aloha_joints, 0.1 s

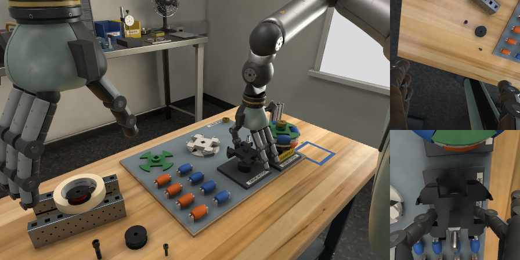R joints 118 41 -123 129 -66 7 8, 415 -194 91, 1 1 -100, -97 25 -1, 50, tips 0 -35 144, 23 86 142, 0 33 146, -23 86 142. L joints -14 143 35 118 -69 49 -119, 430 279 338, 0 0 -100, 0 -100 0, 126, tips 0 76 145, 23 -74 147, 0 -74 147, -23 -74 147. Torso joints 677. Base. Camera 168 413 513, 51 -71 -49, -81 -58 0
[-0.242, 2.493, 0.608, 2.051, -1.207, 0.848, -2.084, 1.00, 0.000, 0.076, 0.145, 0.023, -0.074, 0.147, 0.000, -0.074, 0.147, -0.023, -0.074, 0.147, 2.067, 0.719, -2.155, 2.256, -1.148, 0.123, 0.137, 0.40, 0.000, -0.035, 0.144, 0.023, 0.086, 0.142, 0.000, 0.033, 0.146, -0.023, 0.086, 0.142, 0.677, 0.000, 0.000, 0.000]

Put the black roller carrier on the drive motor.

[-0.242, 2.494, 0.608, 2.050, -1.207, 0.848, -2.085, 1.00, 0.000, 0.076, 0.145, 0.023, -0.074, 0.147, 0.000, -0.074, 0.147, -0.023, -0.074, 0.147, 2.064, 0.719, -2.157, 2.255, -1.146, 0.120, 0.122, 0.28, 0.000, -0.022, 0.142, 0.023, 0.086, 0.142, 0.000, 0.013, 0.141, -0.023, 0.086, 0.142, 0.677, 0.000, 0.000, 0.001]
